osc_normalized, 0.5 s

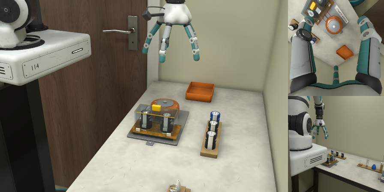R 448 262 226, 0 0 -100, 0 100 0, 158, tips 0 -90 147, 85 -28 147, 53 73 147, -53 73 147, -85 -28 147. Base. Camera 759 -589 473, -40 82 -41, 90 44 0

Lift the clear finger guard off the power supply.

[0.013, -0.365, -0.222, 0.007, -0.003, 0.100, -0.70, 0.000, 0.093, 0.001, -0.100, 0.031, 0.002, -0.061, -0.087, 0.002, 0.061, -0.087, 0.002, 0.100, 0.031, 0.002, 0.000, 0.000, 0.000]
